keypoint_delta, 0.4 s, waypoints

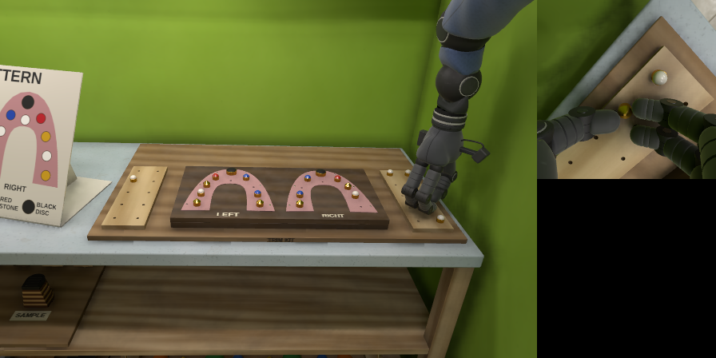R 351 457 768, 0 100 0, -74 0 -67, 10, tips 0 -18 158, 15 15 160, -15 15 160. Base. Camera 484, 2 47 88, 100 -4 0

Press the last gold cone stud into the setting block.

R500500500496500497503500504t500500500i500498500m500492500
